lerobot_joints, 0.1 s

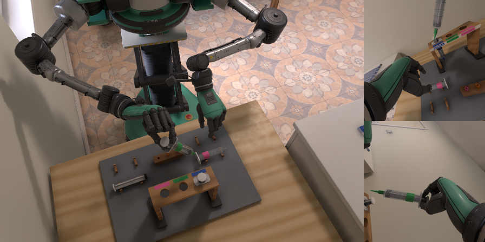R joints 92 42 -83 92 128 9 -84, 689 -21 347, 90 31 -31, -1 72 70, 3, tips 11 34 124, 17 59 124, 7 45 63, -10 43 56, -21 38 54. L joints 83 44 -77 114 33 -84 87, 575 112 169, 25 -8 -96, -93 -30 -22, 22, tips 15 -21 125, 15 -72 125, 6 -44 74, -10 -41 66, -22 -39 59. Torso joints 231. Base. Camera 1027 -22 1000, -52 6 -85, 17 98 -3
{"right_j1.pos": 92.0, "right_j2.pos": 42.2, "right_j3.pos": -82.7, "right_j4.pos": 92.2, "right_j5.pos": 127.8, "right_j6.pos": 9.0, "right_j7.pos": -83.9, "right_grip.pos": 4, "right_thumb_x.pos": 11.3, "right_thumb_y.pos": 33.7, "right_thumb_z.pos": 124.1, "right_index_x.pos": 17.3, "right_index_y.pos": 59.4, "right_index_z.pos": 123.6, "right_middle_x.pos": 6.6, "right_middle_y.pos": 44.9, "right_middle_z.pos": 62.9, "right_ring_x.pos": -9.9, "right_ring_y.pos": 42.9, "right_ring_z.pos": 56.4, "right_little_x.pos": -20.6, "right_little_y.pos": 38.1, "right_little_z.pos": 53.8, "left_j1.pos": 83.4, "left_j2.pos": 43.9, "left_j3.pos": -76.7, "left_j4.pos": 113.7, "left_j5.pos": 32.6, "left_j6.pos": -84.2, "left_j7.pos": 87.4, "left_grip.pos": 23, "left_thumb_x.pos": 15.2, "left_thumb_y.pos": -21.2, "left_thumb_z.pos": 124.7, "left_index_x.pos": 15.2, "left_index_y.pos": -72.4, "left_index_z.pos": 125.4, "left_middle_x.pos": 6.1, "left_middle_y.pos": -44.0, "left_middle_z.pos": 74.5, "left_ring_x.pos": -10.3, "left_ring_y.pos": -40.5, "left_ring_z.pos": 65.7, "left_little_x.pos": -21.7, "left_little_y.pos": -39.2, "left_little_z.pos": 59.4, "t1.pos": 230.6, "forward.pos": 0.0, "left.pos": 0.0, "turn_left.pos": 0.0}

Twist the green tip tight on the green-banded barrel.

{"right_j1.pos": 112.2, "right_j2.pos": 37.6, "right_j3.pos": -105.4, "right_j4.pos": 90.0, "right_j5.pos": 145.3, "right_j6.pos": 14.7, "right_j7.pos": -91.8, "right_grip.pos": 0, "right_thumb_x.pos": 17.2, "right_thumb_y.pos": 57.7, "right_thumb_z.pos": 115.0, "right_index_x.pos": 19.5, "right_index_y.pos": 40.4, "right_index_z.pos": 115.8, "right_middle_x.pos": 6.6, "right_middle_y.pos": 44.9, "right_middle_z.pos": 62.8, "right_ring_x.pos": -10.1, "right_ring_y.pos": 43.2, "right_ring_z.pos": 55.9, "right_little_x.pos": -20.0, "right_little_y.pos": 38.1, "right_little_z.pos": 54.2, "left_j1.pos": 81.6, "left_j2.pos": 42.2, "left_j3.pos": -82.8, "left_j4.pos": 115.1, "left_j5.pos": 20.7, "left_j6.pos": -85.4, "left_j7.pos": 88.8, "left_grip.pos": 22, "left_thumb_x.pos": 15.4, "left_thumb_y.pos": -21.2, "left_thumb_z.pos": 124.7, "left_index_x.pos": 15.1, "left_index_y.pos": -72.5, "left_index_z.pos": 125.3, "left_middle_x.pos": 6.0, "left_middle_y.pos": -44.0, "left_middle_z.pos": 74.6, "left_ring_x.pos": -10.3, "left_ring_y.pos": -40.6, "left_ring_z.pos": 65.8, "left_little_x.pos": -21.4, "left_little_y.pos": -39.2, "left_little_z.pos": 59.4, "t1.pos": 230.2, "forward.pos": 0.0, "left.pos": -0.1, "turn_left.pos": 0.0}
